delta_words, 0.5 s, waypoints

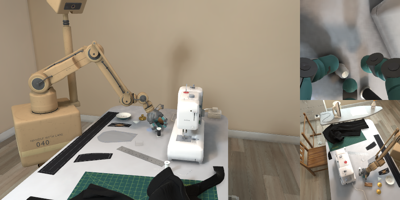R 64 701 1565, 52 84 -14, 20 -27 -94, 36, tips 0 -28 119, 24 14 119, -25 14 119. Camera 732, 0 32 95, 100 1 0

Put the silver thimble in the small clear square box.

R right 0 close 26t500511500i488494502m512493501
